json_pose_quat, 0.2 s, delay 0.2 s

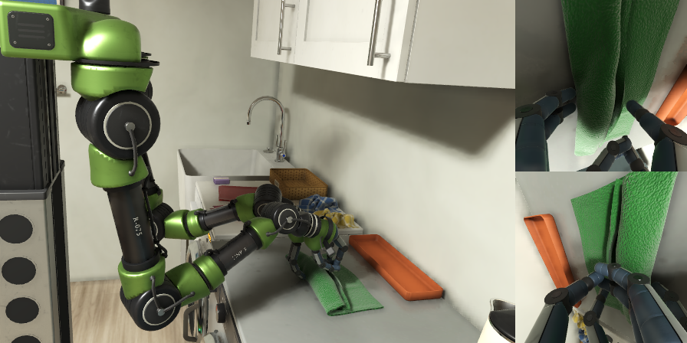R 621 -65 926, 52 14 -84, -85 3 -52, 0, tips 0 -4 144, 12 0 145, -12 0 145. L 591 -9 889, 34 -17 -93, 94 4 34, 71, tips 0 45 145, 12 -44 146, -12 -43 146. Base. Camera 116 -1015 1466, 27 92 -27, 96 -26 7
{"right": {"position": [0.621, -0.065, 0.926], "rotation": [0.243, -0.682, 0.675, -0.139], "gripper": 0.000, "thumb": [0.000, -0.004, 0.144], "index": [0.012, 0.000, 0.145], "middle": [-0.012, 0.000, 0.145]}, "left": {"position": [0.591, -0.009, 0.889], "rotation": [0.181, 0.691, 0.697, 0.061], "gripper": 0.071, "thumb": [0.000, 0.045, 0.145], "index": [0.012, -0.044, 0.146], "middle": [-0.012, -0.043, 0.146]}, "base": [0.000, 0.000, 0.000]}

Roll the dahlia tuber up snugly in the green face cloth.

{"right": {"position": [0.588, -0.066, 0.903], "gripper": 0.001, "thumb": [0.000, -0.002, 0.143], "index": [0.012, 0.000, 0.144], "middle": [-0.012, 0.002, 0.145]}, "left": {"position": [0.591, -0.009, 0.890], "rotation": [0.182, 0.691, 0.697, 0.061], "gripper": 0.072, "middle": [-0.012, -0.044, 0.146]}}
